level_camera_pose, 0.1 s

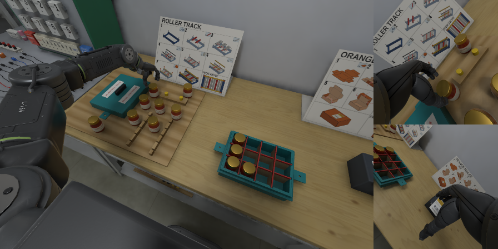R 507 343 41, 0 100 0, 14 0 99, 81, tips 13 -10 103, 18 89 104, 3 90 105, -11 90 102, -24 88 86. L -164 491 635, 0 100 0, -62 0 -79, 54, tips 12 -6 105, 20 -72 105, 5 -72 106, -8 -34 55, -18 -33 50. Base. Head 23 52. Camera 587, 0 79 61, 100 0 0
R627586260500600500514500599081t500500500i500500500m500500500r500500500l500500500 L459623409500600500438500421054t500500500i500500500m500500500r500500500l500500500 B500500500 E500500

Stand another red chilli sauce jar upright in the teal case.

L459626409500600500438500421046t500496500i500505500m500505500
